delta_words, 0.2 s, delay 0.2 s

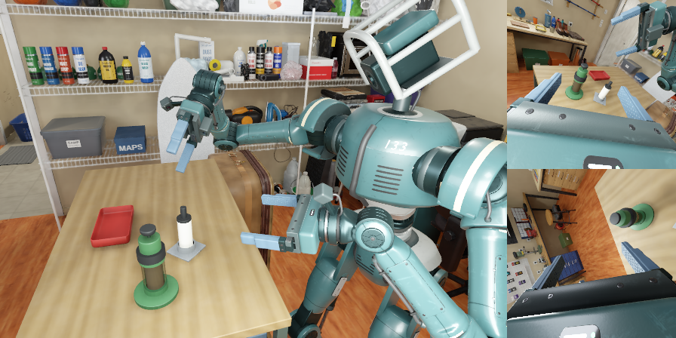R -163 275 641, -27 67 -69, -5 71 71, 105. L 18 338 507, -92 15 36, 34 -15 93, 105. Base. Camera 628, 1 42 91, 100 -2 0

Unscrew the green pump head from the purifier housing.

R left 29 down 41 near 28 tipaway 11 cw 18 tipright 13 L left 71 down 66 away 24 tipnear 3 ccw 2 B500500500
